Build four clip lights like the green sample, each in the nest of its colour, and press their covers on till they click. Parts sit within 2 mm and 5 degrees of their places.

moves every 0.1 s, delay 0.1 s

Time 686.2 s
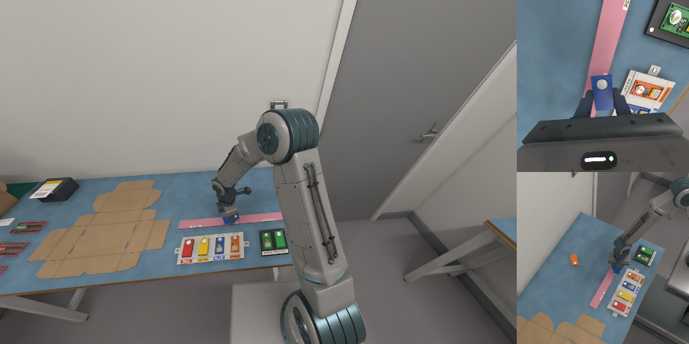C542 R473668353500600501552500415036e517541321

R484502457500443500500
R485503458500445500500
R487504462500450500500
R490507471500462500500
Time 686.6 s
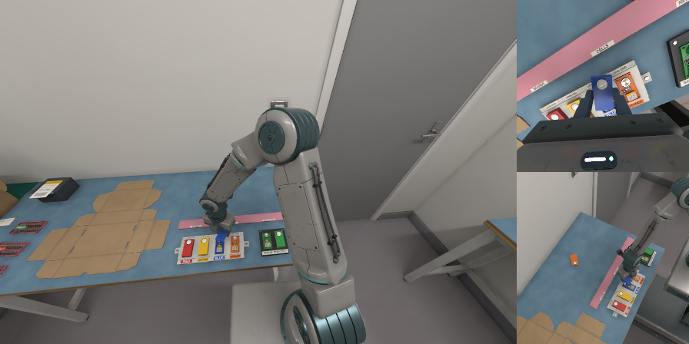C542 R466669336500600500597500477036e517540319

R493509480500475500500
R496511490500487500500
R499511497
R500507500
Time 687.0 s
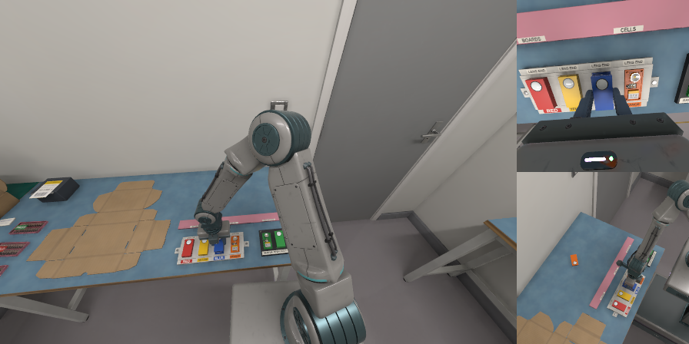C542 R464673329500600500600500509036e514542320

hold
hold
hold
R500503500
R500505500
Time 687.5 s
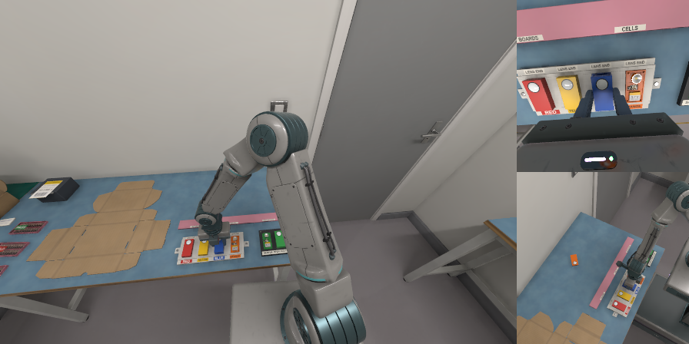C542 R464674329500600500600500509036e513543321

R500505500
R500504500
hold
hold
